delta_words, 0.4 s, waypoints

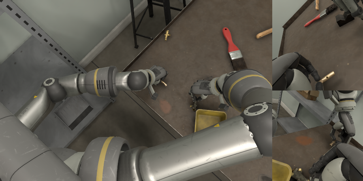R 99 832 218, -9 98 -19, -91 0 41, 0, tips 13 34 104, 20 43 106, 6 44 105, -8 33 55, -18 33 50. L -42 849 314, 0 100 0, -71 0 -71, 0, tips 15 -31 90, 16 -46 91, 5 -37 54, -8 -35 49, -18 -34 44. Camera 875, -17 94 30, 98 18 0

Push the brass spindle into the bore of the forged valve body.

R up 7 tipaway 0t501507497i499495498m499496498r500500497l500500498 L up 7 tipaway 0 open 1t500497497i501503498m500500500r500500500l500500500
